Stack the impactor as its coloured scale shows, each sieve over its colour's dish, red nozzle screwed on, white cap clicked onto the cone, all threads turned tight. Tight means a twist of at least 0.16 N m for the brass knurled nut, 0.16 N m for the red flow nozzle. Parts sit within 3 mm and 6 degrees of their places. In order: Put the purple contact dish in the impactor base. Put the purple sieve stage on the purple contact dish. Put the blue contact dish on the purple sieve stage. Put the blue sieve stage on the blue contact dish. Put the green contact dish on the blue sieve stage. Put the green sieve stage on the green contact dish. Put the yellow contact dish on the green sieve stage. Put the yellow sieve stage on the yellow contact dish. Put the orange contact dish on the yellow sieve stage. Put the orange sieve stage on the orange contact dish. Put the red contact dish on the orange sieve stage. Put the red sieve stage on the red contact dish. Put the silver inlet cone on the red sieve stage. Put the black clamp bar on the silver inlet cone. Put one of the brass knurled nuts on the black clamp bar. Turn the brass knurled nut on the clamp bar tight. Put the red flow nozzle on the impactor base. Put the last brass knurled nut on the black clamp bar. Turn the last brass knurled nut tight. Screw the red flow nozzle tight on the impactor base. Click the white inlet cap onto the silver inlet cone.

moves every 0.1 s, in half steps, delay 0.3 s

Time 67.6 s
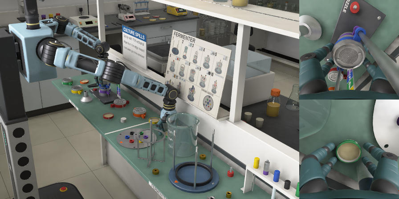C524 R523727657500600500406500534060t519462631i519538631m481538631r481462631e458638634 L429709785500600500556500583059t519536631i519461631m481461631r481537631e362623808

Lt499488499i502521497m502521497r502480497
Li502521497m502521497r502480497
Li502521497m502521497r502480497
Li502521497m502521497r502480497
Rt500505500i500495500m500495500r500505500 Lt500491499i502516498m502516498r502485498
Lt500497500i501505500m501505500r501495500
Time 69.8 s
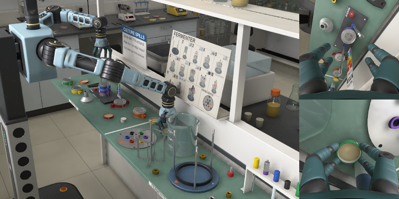C524 R520722656500600499406501533041t519472631i519529631m481529631r481472631e457634629 L427667786501600500556499583078t519547631i519453631m481453631r481547631e355607809

R387420591501484501500 L346482558
R400420612500484503500 L354490555
R405420618500484503500 L370494548
R408420618499484501500 L397496536
R407420616500482500500 L425496524
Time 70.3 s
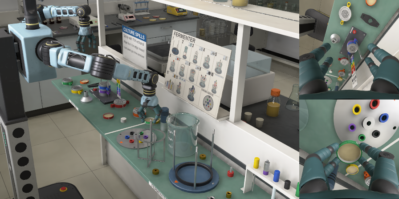C524 R497707663501600500403501525041t519472631i519529631m481529631r481472631e451623609 L401655795501600500556499583078t519547631i519453631m481453631r481547631e330607813

R407418619501482501500e527470558 L455498514
R407420619501482501500e530468569
R408420620500484503500e530464581
R407420619500486503500e527464589
R407420619501488501500
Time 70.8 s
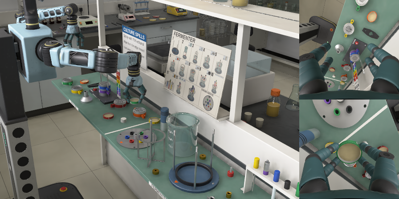C524 R478691687501600500401501513041t519472631i519529631m481529631r481472631e454619615 L384654802501600500556499583078t519547631i519453631m481453631r481547631e309615811

R407418619501490501500
R405418618501492501500
R405418618
R405420618
R408420618
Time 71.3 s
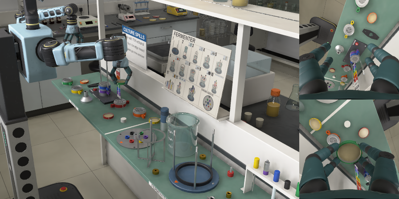C524 R460675712501600500400501504041t519472631i519529631m481529631r481472631e460612633 L384654802500600500556500583078t519547631i519453631m481453631r481547631e309615810

R407420616
R410420616
R421422622
R441430625
R493456615
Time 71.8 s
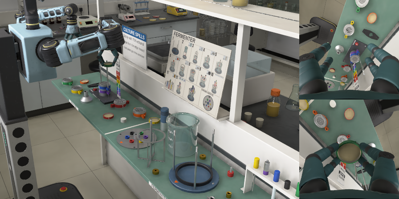C524 R441658736500600499400500503041t519472631i519529631m481529631r481472631e457604659 L384654802500600500556500583078t519547631i519453631m481453631r481547631e309615810

R541486595
R561510564
R555524535
R533520513 L500498494
R516512501
